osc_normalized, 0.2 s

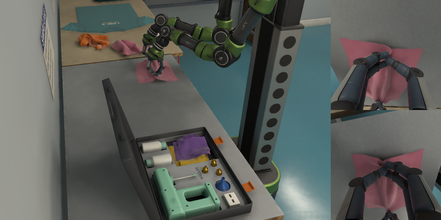R 453 -367 43, -2 0 -100, -100 1 2, 0, tips 0 -5 141, 12 6 143, -12 1 144. L 461 -165 43, -2 0 -100, 100 -1 -2, 0, tips 0 7 141, 12 -2 144, -12 -1 144. Base. Camera 757 1422 884, -18 -81 -56, -98 21 0

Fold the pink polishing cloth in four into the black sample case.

[0.004, 0.000, 0.044, 0.000, 0.000, 0.000, 1.00, 0.000, 0.000, 0.000, 0.000, -0.009, 0.003, 0.000, 0.000, 0.000, 0.001, 0.002, 0.049, 0.000, 0.000, 0.000, 1.00, 0.000, -0.007, -0.004, 0.000, 0.009, -0.003, 0.000, 0.007, 0.001, 0.000, 0.000, 0.000]
